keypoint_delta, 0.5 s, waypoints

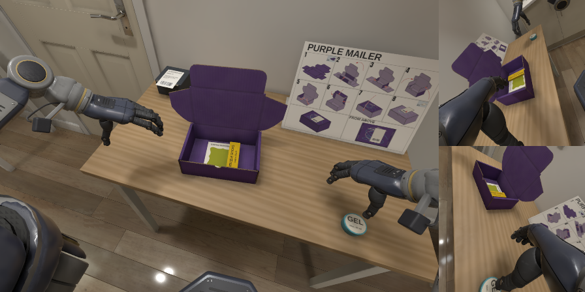R 310 476 221, 0 100 1, -50 -1 87, 87, tips 15 -4 124, 21 98 126, 4 98 125, -12 99 121, -28 99 105. L -227 437 367, 13 99 2, -98 14 -14, 96, tips 16 25 115, 21 -118 116, 4 -120 117, -12 -120 113, -28 -115 95. Base. Head 12 52. Camera 1385, 0 79 62, 100 0 0

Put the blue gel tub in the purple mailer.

R551541467483500494517502500t500500500i500500500m500500500r500500500l500500500 L500500500t500500500i500500500m500500500r500500500l500498499 B500500500
